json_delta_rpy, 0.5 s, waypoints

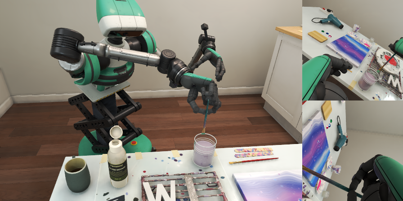R 770 -211 235, 58 -60 -55, 76 63 12, 0, tips 18 37 106, 20 51 108, 6 45 65, -10 42 58, -21 41 52. L 599 83 236, -2 -88 -47, -100 2 1, 96, tips 15 12 123, 21 -106 124, 4 -106 125, -13 -107 122, -28 -104 102. Camera 999 -729 590, -57 66 -49, 76 65 0

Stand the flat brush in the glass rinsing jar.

{"right": {"position": {"x": 1.1, "y": 14.1, "z": -60.0}, "rotation": {"roll": 0.0, "pitch": -0.1, "yaw": -0.4}, "thumb": {"thumb_x": 0.0, "thumb_y": 3.1, "thumb_z": -1.2}, "index": {"index_x": 0.5, "index_y": -3.1, "index_z": -2.2}, "middle": {"middle_x": 0.0, "middle_y": 0.1, "middle_z": 1.3}, "ring": {"ring_x": -0.1, "ring_y": -0.1, "ring_z": 1.1}, "little": {"little_x": 0.4, "little_y": 0.0, "little_z": 0.4}}, "left": {"position": {"x": 0.1, "y": 0.2, "z": 0.7}, "rotation": {"roll": -0.1, "pitch": -0.1, "yaw": -0.1}}}
